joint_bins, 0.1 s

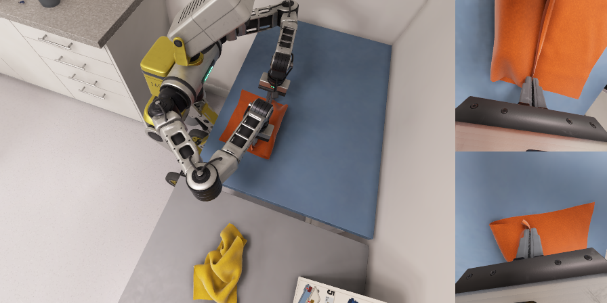R joints 105 43 -94 123 -78 89 -10, 347 -129 894, 0 0 -100, -100 1 0, 2. L joints 100 35 -89 119 101 -92 -7, 350 91 894, 0 0 -100, -100 1 0, 2. Torso joints 290. Base. Camera 387 -589 1719, -13 42 -90, 93 35 3

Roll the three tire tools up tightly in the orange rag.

126 128 127 127 125 126 127 0 126 128 127 127 125 129 127 0 128 128 128 128
